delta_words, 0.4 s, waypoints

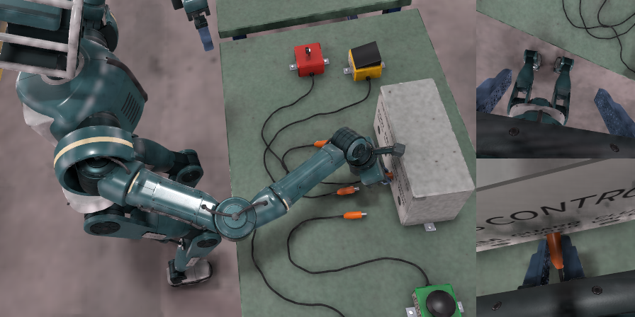R 206 1069 528, 48 88 3, 9 -2 -100, 16. L -195 719 757, 0 100 0, 26 0 -97, 110. Base. Camera 1945, -14 86 49, 99 16 0

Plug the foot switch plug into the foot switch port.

R left 1 tipaway 0 open 18 L right 0 B499500500
